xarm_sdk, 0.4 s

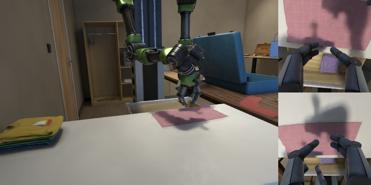R 537 -47 894, -6 0 -100, -1 -100 0, 28, tips 0 -23 145, 12 22 147, -12 22 146. L 416 20 894, 13 -1 -99, -5 -100 0, 29, tips 0 24 145, 12 -22 146, -12 -22 146. Base. Camera 1226 -517 1149, -92 30 -24, 32 95 -4
right.set_servo_cartesian([536.8, -47.3, 893.8, -179.9, 3.6, -0.8])
right.set_gripper_position(190)
right.move_thumb(0.0, -23.3, 145.4)
right.move_index(11.5, 21.9, 146.7)
right.move_middle(-11.5, 22.1, 146.5)
left.set_servo_cartesian([416.2, 19.8, 894.3, 179.8, -7.6, -3.0])
left.set_gripper_position(194)
left.move_thumb(0.0, 23.6, 145.2)
left.move_index(11.5, -22.4, 146.4)
left.move_middle(-11.5, -22.1, 146.1)
base.move(0.0, 0.0, 0.0)

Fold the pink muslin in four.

right.set_servo_cartesian([541.5, -15.2, 886.0, -180.1, 4.0, -4.8])
right.set_gripper_position(188)
right.move_thumb(0.0, -23.8, 146.0)
right.move_index(11.5, 21.6, 146.7)
right.move_middle(-11.5, 22.2, 146.4)
left.set_servo_cartesian([419.3, -4.4, 887.0, 179.0, -6.0, 1.2])
left.set_gripper_position(195)
left.move_thumb(0.0, 23.4, 145.1)
left.move_index(11.5, -22.6, 146.4)
left.move_middle(-11.5, -21.8, 146.0)
base.move(-0.1, -0.1, 0.0)
